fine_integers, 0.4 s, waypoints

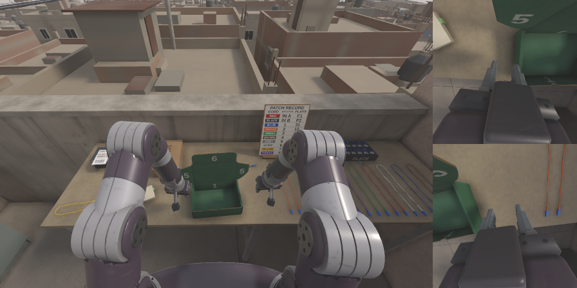R 475 -225 121, 29 -2 -96, 4 -100 3, 46. L 454 150 116, 24 -2 -97, -10 -100 0, 34. Base. Camera 25 -1 844, 72 -1 -69, -1 -100 0
47474,-22493,12133,30834,632,4524,4578,45450,14953,11634,31037,-1540,3770,3370,0,0,0

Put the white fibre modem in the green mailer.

48225,-29857,12042,30534,232,4197,5378,45235,19558,11979,31207,-4966,2874,4107,5,-14,-6
